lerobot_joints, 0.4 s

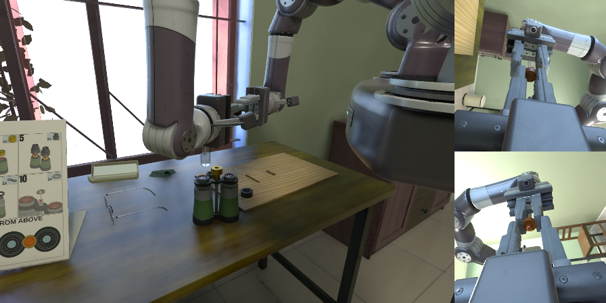R joints 17 50 35 91 -107 -91 94, 383 -64 274, 0 100 1, 0 1 -100, 30. L joints 0 43 47 86 -90 -90 94, 382 -34 276, 0 -100 0, 0 0 100, 14. Torso joints 789. Base. Camera 133 481 382, 44 -84 -33, -88 -47 3
{"right_j1.pos": 17.0, "right_j2.pos": 50.1, "right_j3.pos": 35.4, "right_j4.pos": 90.7, "right_j5.pos": -106.8, "right_j6.pos": -91.4, "right_j7.pos": 93.6, "right_grip.pos": 31, "left_j1.pos": 0.2, "left_j2.pos": 42.7, "left_j3.pos": 47.1, "left_j4.pos": 86.3, "left_j5.pos": -90.0, "left_j6.pos": -89.8, "left_j7.pos": 93.7, "left_grip.pos": 15, "t1.pos": 789.2, "forward.pos": 0.0, "left.pos": 0.0, "turn_left.pos": 0.0}

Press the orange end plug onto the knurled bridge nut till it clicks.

{"right_j1.pos": 20.6, "right_j2.pos": 50.9, "right_j3.pos": 34.6, "right_j4.pos": 89.4, "right_j5.pos": -107.3, "right_j6.pos": -91.6, "right_j7.pos": 94.2, "right_grip.pos": 31, "left_j1.pos": 3.7, "left_j2.pos": 42.1, "left_j3.pos": 47.2, "left_j4.pos": 87.1, "left_j5.pos": -90.6, "left_j6.pos": -89.6, "left_j7.pos": 94.1, "left_grip.pos": 0, "t1.pos": 789.2, "forward.pos": 0.0, "left.pos": -0.1, "turn_left.pos": 0.0}
